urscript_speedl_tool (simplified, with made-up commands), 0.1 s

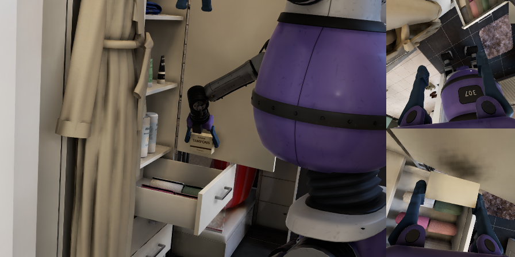R 78 472 1824, 16 82 54, 96 0 -28, 96. L 4 -2 1399, 0 100 0, 58 0 81, 100. Camera 1031, 2 23 97, 100 -10 0

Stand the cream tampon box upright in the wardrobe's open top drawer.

right: speedl(in_tool([-0.010, 0.001, 0.015, 0.00, 0.00, 0.00]), a=5)
right: rq_move(18)
left: speedl(in_tool([0.000, 0.001, 0.016, 0.00, 0.00, 0.00]), a=5)
left: rq_move(0)
